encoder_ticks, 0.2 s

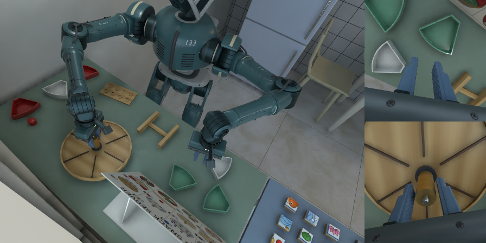R joints 101 20 -106 66 105 -83 -52, 571 -118 111, 0 1 -100, 99 12 0, 35. L joints 113 49 -107 90 -75 91 -135, 500 277 180, 1 -1 -100, 11 -99 1, 24. Torso joints 323. Base. Camera 896 265 870, -59 -12 -79, -38 91 14
3198,2270,839,2803,3243,1107,1454,35,3332,2608,835,3071,1193,3078,510,24,323,0,0,2048

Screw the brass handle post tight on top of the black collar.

3184,2272,866,2803,3219,1093,1145,35,3332,2607,835,3070,1193,3078,510,24,324,0,0,2048
